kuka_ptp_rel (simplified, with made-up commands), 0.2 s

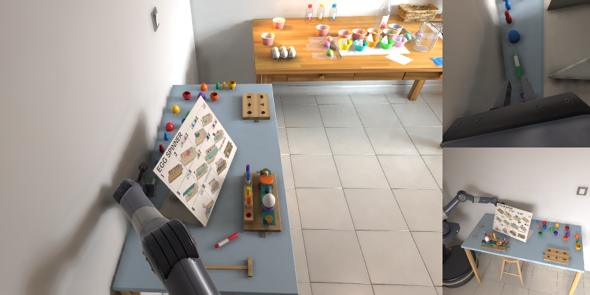R joints -39 63 46 -32 39 55, 687 411 77, 65 9 -76, 8 -100 -6, 25. Torso joints 417. Base. Camera 16 47 957, 71 7 -70, 6 -100 -5

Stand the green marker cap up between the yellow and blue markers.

PTP_REL {A1 1.12, A2 3.91, A3 -7.16, A4 2.75, A5 2.24, A6 -4.03}
